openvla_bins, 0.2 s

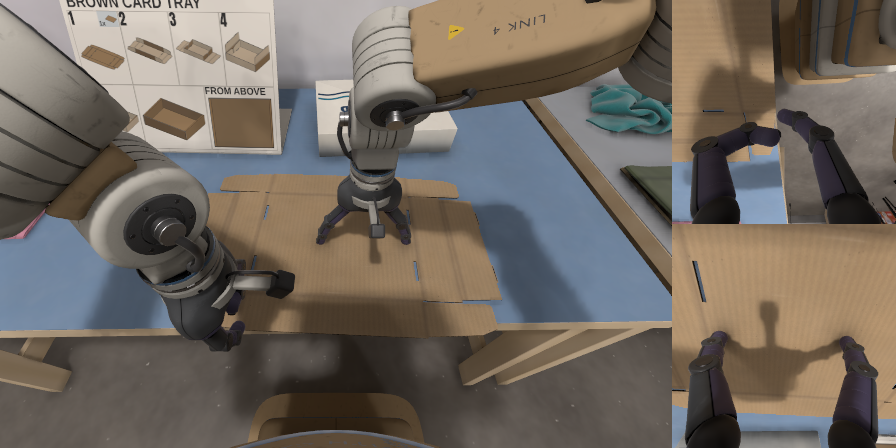R 48 25 511, 0 61 80, -100 0 0, 126, tips 0 -75 146, 0 75 146. L -124 128 366, 0 61 79, -1 79 -61, 0, tips 0 0 147, 0 -12 108. Base. Head 0 52. Camera 1234, 0 -61 -79

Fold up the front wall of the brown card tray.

128 130 126 127 126 126 238 128 128 128 128 127 128 128 128 128 128 128 128 0 128 128 128 128 128 128 128 128 128 128 128
